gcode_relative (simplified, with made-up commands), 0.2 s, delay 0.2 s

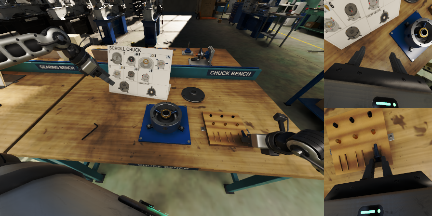R 448 -263 49, 48 13 -87, 25 -97 0, 21. L 468 415 208, 40 -30 -86, -61 -80 0, 70. Base. Head 19 47. Camera 116 25 493, 65 22 -73, 32 -95 0

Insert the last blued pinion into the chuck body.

T1 G91 G1 X-15.9 Y36.6 Z7.4 A5.3 B1.4 C0.0 S0.0
